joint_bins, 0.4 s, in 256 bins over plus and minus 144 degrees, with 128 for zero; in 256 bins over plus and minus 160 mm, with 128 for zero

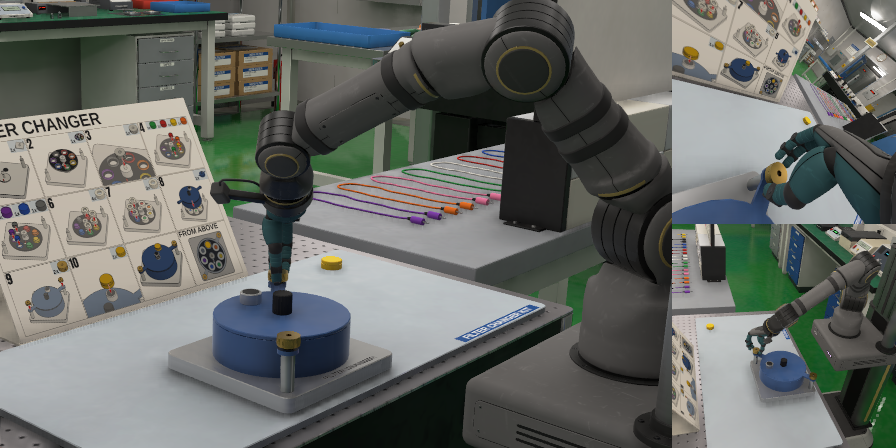R joints -65 35 -45 98 -16 50 90, 502 132 100, 0 0 -100, 60 -80 0, 30, tips 12 18 104, 20 61 105, 4 61 105. Torso joints 501. Base. Camera -424 1173 537, 60 -76 -26, -77 -63 4

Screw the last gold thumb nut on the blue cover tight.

145 116 142 138 128 106 91 108 129 129 128 128 128 128 129 128 128 128 128 128 128
